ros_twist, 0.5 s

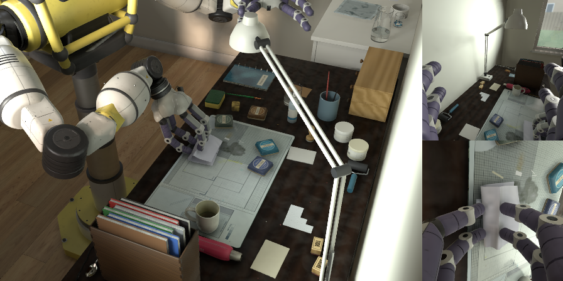R 533 56 781, 47 18 -86, 81 30 50, 29, tips 29 -27 235, 29 27 235, -29 27 234, -29 -27 234. L 663 349 1210, 61 -79 -7, -79 -61 3, 202, tips 29 117 235, 29 -117 234, -29 -117 234, -29 117 234. Camera 1443 -1003 1953, -48 60 -64, 79 61 -1

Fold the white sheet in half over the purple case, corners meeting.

right_twist: {linear: {x: -0.007, y: -0.003, z: 0.008}, angular: {x: -0.10, y: 0.23, z: 0.00}}
right_gripper: {position: 0.020}
right_thumb: {thumb_x: 0.000, thumb_y: 0.009, thumb_z: -0.002}
right_index: {index_x: 0.000, index_y: -0.009, index_z: -0.002}
right_middle: {middle_x: 0.000, middle_y: -0.008, middle_z: -0.002}
right_ring: {ring_x: 0.000, ring_y: 0.009, ring_z: -0.002}
left_twist: {linear: {x: 0.000, y: 0.000, z: 0.000}, angular: {x: 0.00, y: 0.00, z: 0.00}}
left_gripper: {position: 0.202}
left_thumb: {thumb_x: 0.000, thumb_y: 0.000, thumb_z: 0.000}
left_index: {index_x: 0.000, index_y: 0.000, index_z: 0.000}
left_middle: {middle_x: 0.000, middle_y: 0.000, middle_z: 0.000}
left_ring: {ring_x: 0.000, ring_y: 0.000, ring_z: 0.000}
